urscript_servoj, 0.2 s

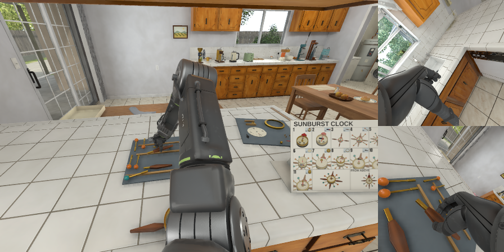R joints -22 124 -45 90 28 -2 126, 358 -678 74, 0 0 -100, 70 -71 0, 18, tips 13 25 104, 20 55 105, 5 55 105, -8 33 49, -17 32 46. L joints -2 119 25 105 108 -68 27, 466 359 389, 0 0 -100, -100 0 0, 81, tips 13 10 103, 18 -89 104, 3 -90 105, -11 -90 102, -24 -88 86. Torso joints 797. Base. Head -77 30. Camera 73 -89 572, 19 -85 -50, -98 -22 0
servoj([-0.3805, 2.1599, -0.7902, 1.5686, 0.4869, -0.0369, 2.2036]) # right
rq_move(199) # right
set_thumb([0.013, 0.025, 0.104]) # right
set_index([0.020, 0.055, 0.105]) # right
set_middle([0.005, 0.055, 0.105]) # right
set_ring([-0.008, 0.033, 0.049]) # right
set_little([-0.017, 0.032, 0.046]) # right
servoj([-0.0358, 2.0747, 0.4292, 1.8373, 1.8841, -1.1835, 0.4778]) # left
rq_move(0) # left
set_thumb([0.013, 0.010, 0.103]) # left
set_index([0.018, -0.089, 0.104]) # left
set_middle([0.003, -0.090, 0.105]) # left
set_ring([-0.011, -0.090, 0.102]) # left
set_little([-0.024, -0.088, 0.086]) # left
set_torso([0.797])
set_base([0.000, 0.000, 0.0000])
set_head([-1.3474, 0.5219])

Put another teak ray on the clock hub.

servoj([-0.2174, 2.2108, -0.8953, 1.5419, 0.3667, 0.1779, 2.1181]) # right
rq_move(246) # right
set_thumb([0.015, 0.041, 0.098]) # right
set_index([0.019, 0.047, 0.103]) # right
set_middle([0.005, 0.046, 0.102]) # right
set_ring([-0.008, 0.034, 0.049]) # right
set_little([-0.016, 0.032, 0.046]) # right
servoj([-0.0351, 2.0755, 0.4301, 1.8374, 1.8850, -1.1842, 0.4783]) # left
set_base([0.000, 0.000, -0.0004])
set_head([-1.3456, 0.5222])
